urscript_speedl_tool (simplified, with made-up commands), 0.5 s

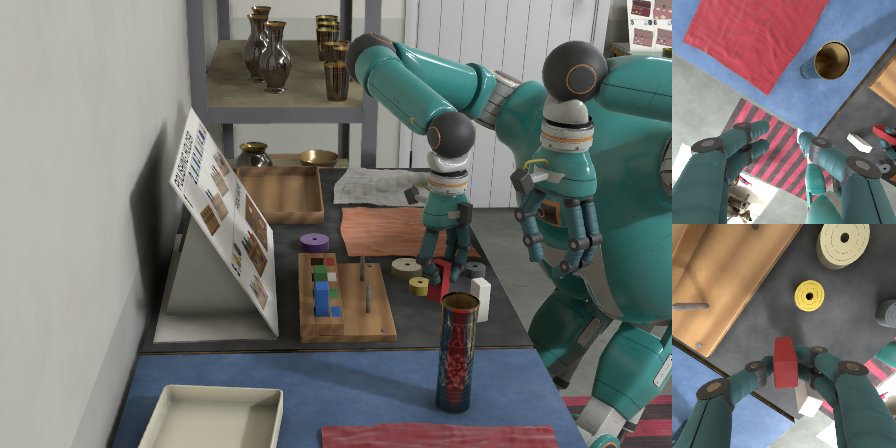R 179 592 1216, -1 100 -1, 69 1 72, 15, tips 0 -15 144, 12 16 146, -12 16 146. L 277 437 949, 0 100 0, -55 0 84, 31, tips 0 25 145, 12 -24 147, -12 -24 147. Base. Camera 661, 1 38 92, 100 -1 0

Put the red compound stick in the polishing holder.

right: speedl(in_tool([0.181, -0.053, -0.081, 0.00, 0.00, 0.60]), a=5)
right: rq_move(255)
right: set_thumb([0.000, 0.000, 0.000])
right: set_index([0.000, 0.000, 0.000])
right: set_middle([0.000, 0.000, 0.000])
left: speedl(in_tool([0.000, 0.000, 0.000, 0.00, 0.00, 0.00]), a=5)
left: rq_move(191)
left: set_thumb([0.000, 0.000, 0.000])
left: set_index([0.000, 0.000, 0.000])
left: set_middle([0.000, 0.000, 0.000])
set_base([0.000, 0.000, 0.000])
